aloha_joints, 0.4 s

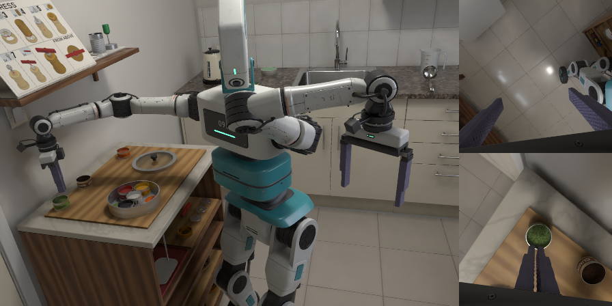R joints 95 55 -94 51 93 -92 27, 539 -523 95, -1 1 -100, -52 -86 -1, 5. L joints 120 2 61 117 50 98 51, 139 507 288, 0 0 -100, 0 -100 0, 128. Torso joints 375. Base. Camera 909 885 811, -59 -68 -44, -72 69 -9
[2.102, 0.026, 1.070, 2.037, 0.878, 1.704, 0.892, 1.00, 1.655, 0.961, -1.642, 0.887, 1.623, -1.610, 0.470, 0.04, 0.375, 0.000, 0.000, 0.000]

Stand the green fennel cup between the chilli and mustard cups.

[2.102, 0.027, 1.070, 2.036, 0.878, 1.703, 0.892, 1.00, 1.616, 0.879, -1.638, 0.715, 1.614, -1.573, 0.379, 0.06, 0.375, 0.000, 0.000, 0.000]
